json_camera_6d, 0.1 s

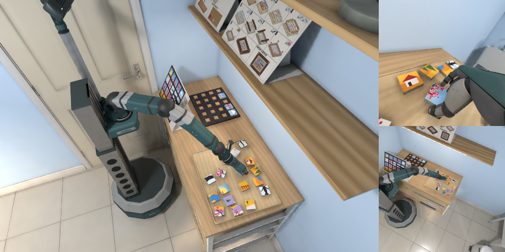R 308 261 1338, 32 43 85, 66 54 -52, 37, tips 15 11 124, 15 83 125, 6 43 74. Base. Camera 1227, -6 -65 -76
{"arm": {"position": [0.308, 0.261, 1.338], "rotation": [0.678, -0.726, 0.111, 0.663, 0.540, -0.519], "gripper": 0.037, "thumb": [0.015, 0.011, 0.124], "index": [0.015, 0.083, 0.125], "middle": [0.006, 0.043, 0.074]}, "base": [0.000, 0.000, 0.000]}

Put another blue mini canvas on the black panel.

{"arm": {"position": [0.308, 0.262, 1.340], "rotation": [0.679, -0.725, 0.111, 0.661, 0.540, -0.521], "gripper": 0.037, "thumb": [0.015, 0.012, 0.124], "index": [0.015, 0.083, 0.125], "middle": [0.006, 0.043, 0.074]}, "base": [0.000, 0.000, 0.000]}
